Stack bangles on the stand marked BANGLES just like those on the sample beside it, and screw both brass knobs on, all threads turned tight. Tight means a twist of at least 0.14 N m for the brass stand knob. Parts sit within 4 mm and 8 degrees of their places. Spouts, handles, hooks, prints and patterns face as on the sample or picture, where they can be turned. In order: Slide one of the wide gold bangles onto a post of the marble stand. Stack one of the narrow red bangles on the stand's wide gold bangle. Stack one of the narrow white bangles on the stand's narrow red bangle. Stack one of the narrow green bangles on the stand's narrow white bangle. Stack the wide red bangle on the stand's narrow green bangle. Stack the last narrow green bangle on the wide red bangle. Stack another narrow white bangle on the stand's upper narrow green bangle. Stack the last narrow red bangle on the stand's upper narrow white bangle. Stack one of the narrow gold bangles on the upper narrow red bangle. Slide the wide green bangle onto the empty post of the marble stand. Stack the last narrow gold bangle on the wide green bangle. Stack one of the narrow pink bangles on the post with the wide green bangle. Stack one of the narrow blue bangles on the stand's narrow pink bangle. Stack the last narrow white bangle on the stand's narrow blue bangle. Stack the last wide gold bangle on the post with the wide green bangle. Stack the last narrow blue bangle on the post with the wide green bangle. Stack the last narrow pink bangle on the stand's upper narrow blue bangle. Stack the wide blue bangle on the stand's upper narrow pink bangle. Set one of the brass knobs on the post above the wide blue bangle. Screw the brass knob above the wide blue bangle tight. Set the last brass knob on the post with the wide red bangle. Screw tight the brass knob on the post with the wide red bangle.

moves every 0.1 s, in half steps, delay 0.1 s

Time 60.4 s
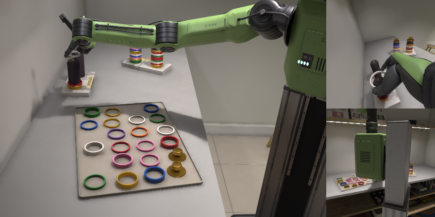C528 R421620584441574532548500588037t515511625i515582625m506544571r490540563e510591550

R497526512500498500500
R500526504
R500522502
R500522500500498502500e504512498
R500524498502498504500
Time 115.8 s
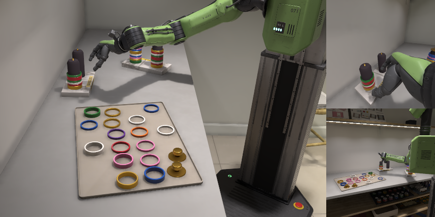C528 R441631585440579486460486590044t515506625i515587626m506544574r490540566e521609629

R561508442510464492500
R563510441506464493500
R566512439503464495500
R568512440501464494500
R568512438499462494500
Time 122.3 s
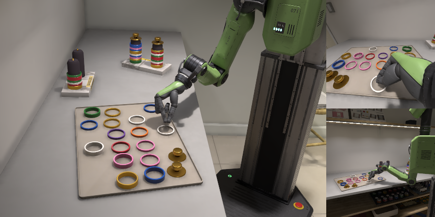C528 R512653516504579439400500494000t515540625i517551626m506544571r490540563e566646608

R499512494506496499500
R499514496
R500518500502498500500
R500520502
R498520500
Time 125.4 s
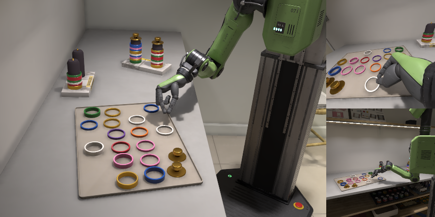C528 R512648525499574433400500502000t515536625i517555626m506544571r490540563e563643621

Rt500474499i499527499
hold
Rm500500501
hold
hold
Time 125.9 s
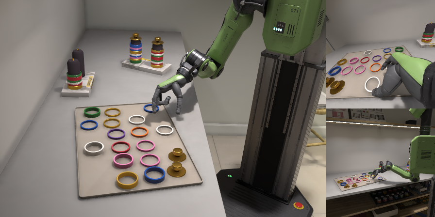C528 R512648525499574433400500502044t515506624i515587626m506544574r490540566e563643621

hold
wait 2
R498506483500498500500t501503500
R494514466500496500500t501505501i500499500m500500498r500500499
R491526459500494500500t500503500i500501499m500500499r499500500
R492534463500494500500t500502500i500499500m500500499r500500499
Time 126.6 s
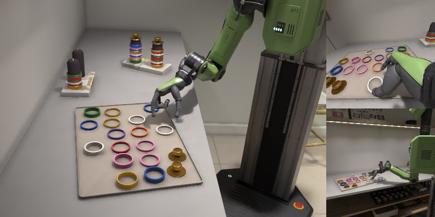C528 R511650521500574433400500500042t515508624i515587626m506544574r490540566e564644617

R495534478500496500500t500499500i500499500m500500501r500500501
R498528491
R500526500500498500500
R502522500
R500512500
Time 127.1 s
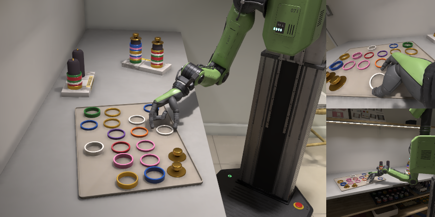C528 R510659516503574433400500496041t515509625i515586626m506544574r490540567e567646612

R500506500500500500500t499499500
hold
R500502502t498498500
Rt498502500i500497500
Rt498503500i500496500
R500502500i499496500
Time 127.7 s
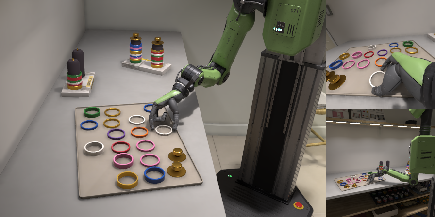C528 R510660516503574433400500496039t517511625i515585626m506544574r490540567e568646612

Rt499503500i500496500
Ri500495500
Rt499501500i500498500r500500499
Rm500500498r500500498
Rr500500497
Ri500498500m500500498
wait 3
R500484500
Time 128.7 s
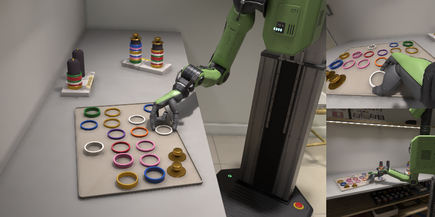C528 R510660516503574433400500496036t516512625i515582626m506544572r490540563e568646612

R497464503500504500500
R484448517493508503500t500502500m500500499r500500499
R469444534489514504500
R451450550493518503500t501503500
R437458559499522504500
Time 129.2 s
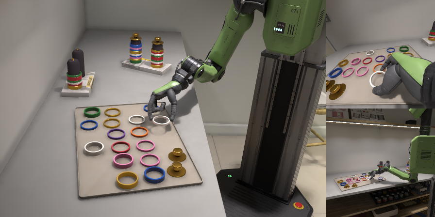C528 R507650520498571430400499502036t515512625i515582626m506544571r490540563e562644617

R427464559503526503500
R424468554506530501500
R425470550506534499500
R427472551506536499500
R429470549504536499500
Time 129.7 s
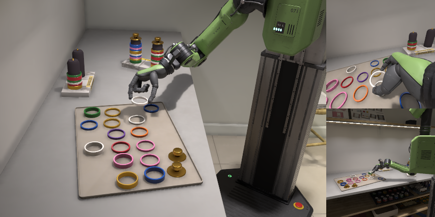C528 R487641535479573435404497528036t516512625i515582626m506544571r490540563e542631627

R431472548502536499500
R434472546502536500500
R435472549502534500500
R435472550502534500500
R432470552502536500500
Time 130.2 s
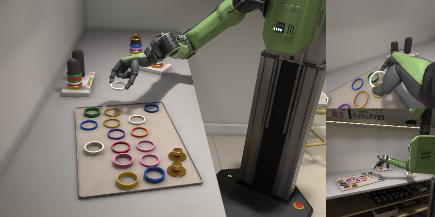C528 R468634548459574447418497558036t516512625i515582626m506544571r490540563e531623626

R432470554501536502500
R431468556500534502500
R431468560500534502500
R430468564500534502500
R429470566500532502500
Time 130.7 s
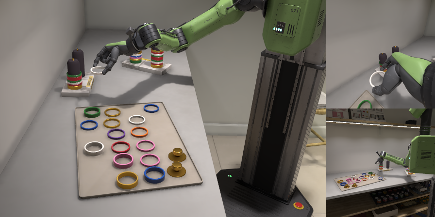C528 R448625564444574463442496581036t516512625i515582626m506544571r490540563e523615623

R429474566500532500500
R432480564498530500500
R439488560496526499500
R454494547496518499500
R470498532496512499500
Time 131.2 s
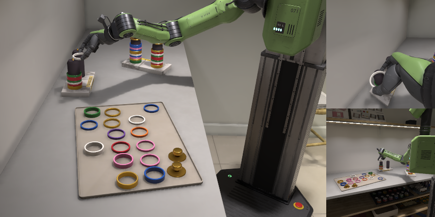C528 R428620581436574479467498594036t516512625i515582626m506544571r490540563e516607619

R486498517
hold
hold
R502500500
R500500500500500500500
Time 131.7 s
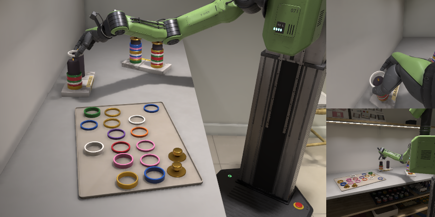C528 R424619586435574482472500596036t516512625i515582626m506544571r490540563e515605618

hold
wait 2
R490508506
R481518512
R483524510500498500500
R493526504
